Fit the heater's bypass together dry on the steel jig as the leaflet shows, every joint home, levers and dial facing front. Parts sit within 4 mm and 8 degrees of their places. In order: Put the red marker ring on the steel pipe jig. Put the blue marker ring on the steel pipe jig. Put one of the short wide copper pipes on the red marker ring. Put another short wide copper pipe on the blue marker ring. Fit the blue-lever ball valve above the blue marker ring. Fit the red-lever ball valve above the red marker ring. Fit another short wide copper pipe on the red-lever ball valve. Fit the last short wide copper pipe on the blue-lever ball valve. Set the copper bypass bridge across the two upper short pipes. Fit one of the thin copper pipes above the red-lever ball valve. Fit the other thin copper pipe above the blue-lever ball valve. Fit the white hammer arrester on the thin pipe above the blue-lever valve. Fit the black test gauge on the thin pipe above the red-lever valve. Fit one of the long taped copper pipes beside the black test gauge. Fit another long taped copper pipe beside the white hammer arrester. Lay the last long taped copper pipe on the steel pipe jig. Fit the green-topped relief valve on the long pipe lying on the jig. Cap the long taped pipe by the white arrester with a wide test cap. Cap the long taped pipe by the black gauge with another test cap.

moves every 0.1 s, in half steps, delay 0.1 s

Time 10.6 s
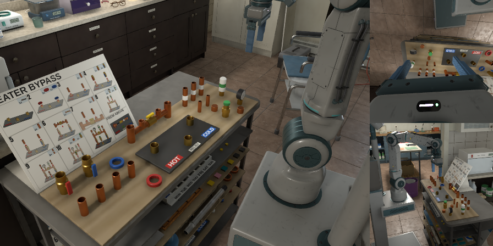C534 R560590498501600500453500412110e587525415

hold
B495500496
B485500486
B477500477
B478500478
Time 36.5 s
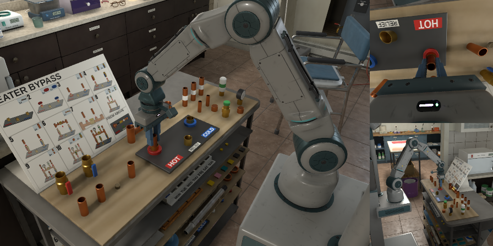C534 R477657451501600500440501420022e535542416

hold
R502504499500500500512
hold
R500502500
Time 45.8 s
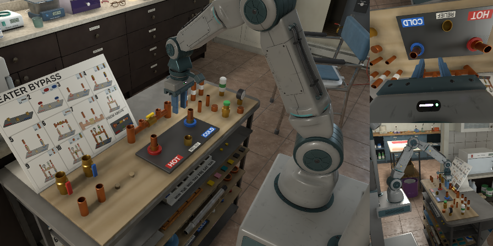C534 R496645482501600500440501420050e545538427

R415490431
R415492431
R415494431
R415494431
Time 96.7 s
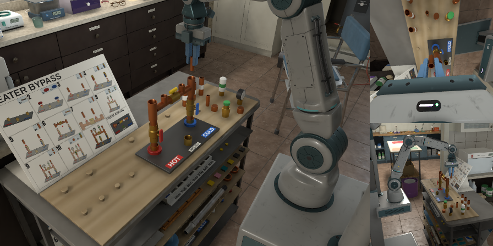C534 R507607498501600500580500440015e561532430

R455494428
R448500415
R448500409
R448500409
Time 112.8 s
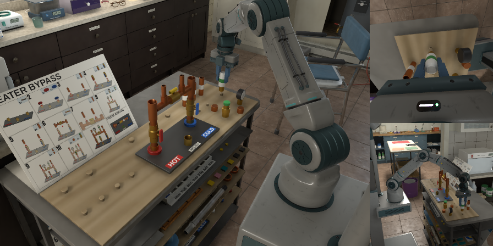C534 R543648549501600500579499439028e558555469

R455430432
R456430429
R457430431
R457430431
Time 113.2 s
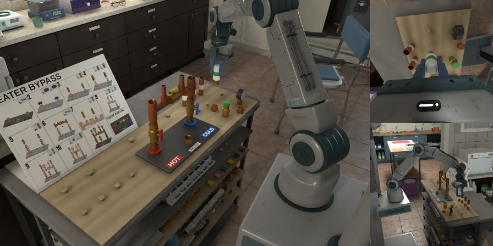C534 R533632533501600500579499439028e558543452

R455430432
R454430430
R456430429
R457430431
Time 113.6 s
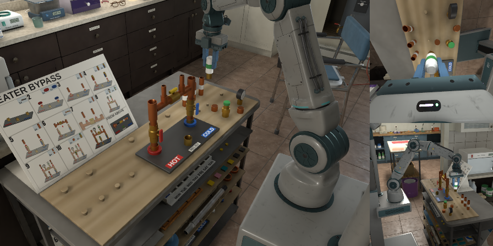C534 R525619521501600500579499439028e560537443

R457430431
R456432429
R455436428
R452442425
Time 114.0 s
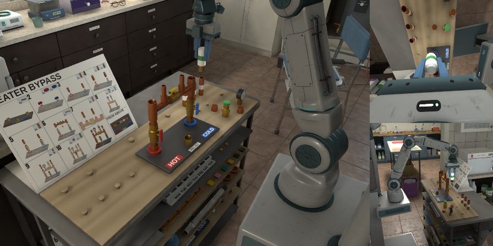C534 R515603504501600500579499439028e563532430

R448448422
R448456420
R454470426
R461486436
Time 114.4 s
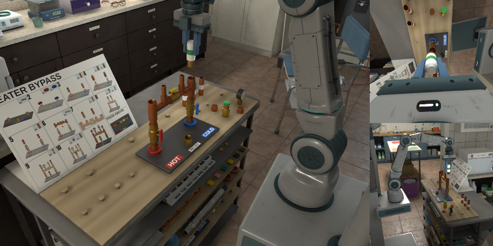C534 R504593488501600500579499439028e565529424

R472504458
R484514476
R494514492
R499504498498500501500
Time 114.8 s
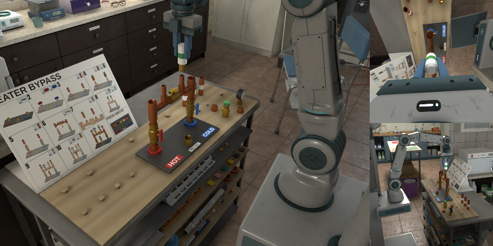C534 R499594480501600500579499439028e565529422

hold
hold
hold
R503510501
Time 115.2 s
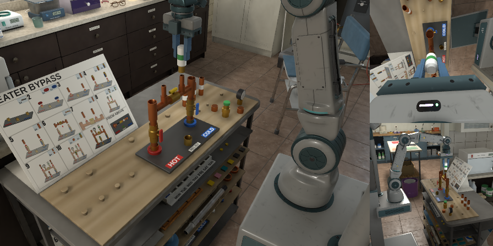C534 R499594480501600499579499439028e564529422

R503520501501500497500
R501526502
R500526500
R500522500
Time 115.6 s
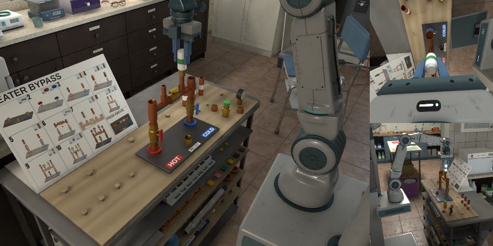C534 R499599480502600500579498439028e564529422

R500516500
R500510500
hold
hold
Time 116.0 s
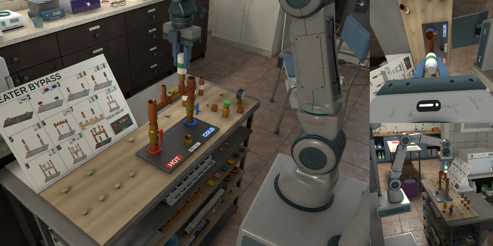C534 R499601480502600500579498439028e564529422

hold
R500502500500500500513
hold
R500502500
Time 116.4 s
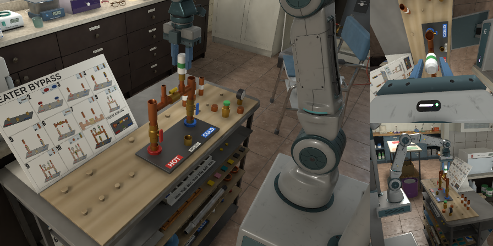C534 R499601480502600500579498439041e564529422

hold
R500486500
R500462500
R503444501
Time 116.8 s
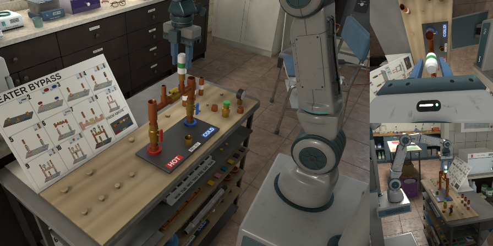C534 R499600480502600500579498439041e564529422

R509438505
R520448518
R540468533
R551496546500498500503
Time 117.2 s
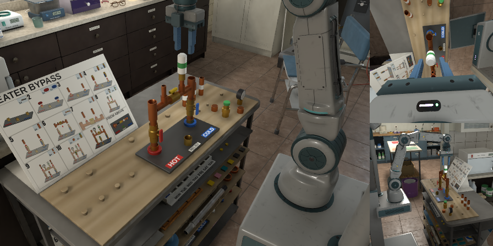C534 R504588484502600500579499439041e566529422

R557524548
R560548551500500500500
R564562556
R567570559
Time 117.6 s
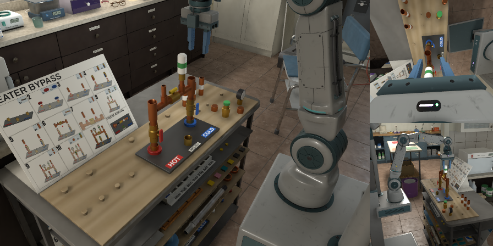C534 R515594493502600500580499440044e568529424

R569572558e495506519
R569572558
R567570559
R570570560
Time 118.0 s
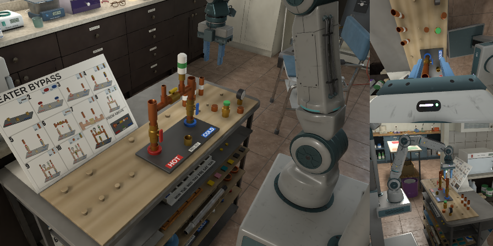C534 R531611507501600499580498440044e567531430

R569572558
R569572558
R567572559
R567572559
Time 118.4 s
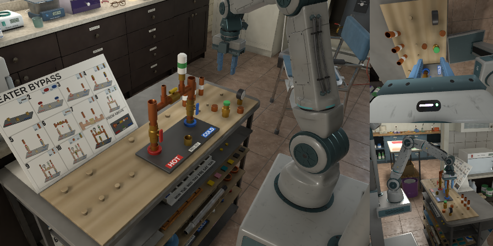C534 R545626519501600499580498440044e566534440

R567572557
R566570555
R563570552503500501500
R547562541
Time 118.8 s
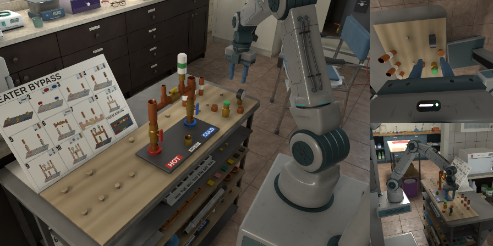C534 R559642530501600499580499440044e566541453

R530548525
R513530510
hold
R500502500
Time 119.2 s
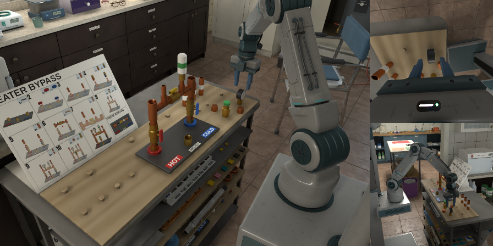C534 R563649534501600500580499440044e566544458

hold
hold
hold
R499520498
R499538498
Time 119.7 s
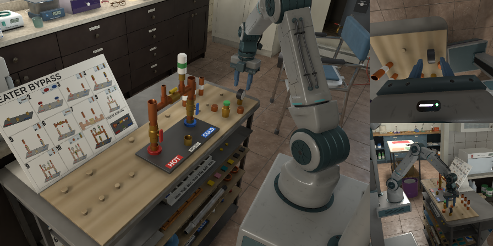C534 R563649534501600500580499440044e566544458

R499552498
R500548500
R500536500
R500520500
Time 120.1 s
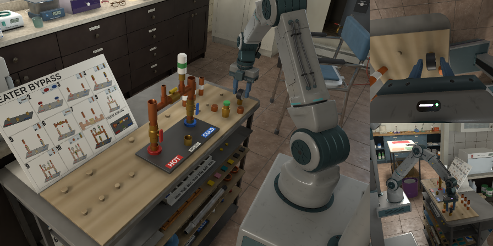C534 R563660533501600500580499440044e565548463

hold
hold
R500500500
R500500500498500501460
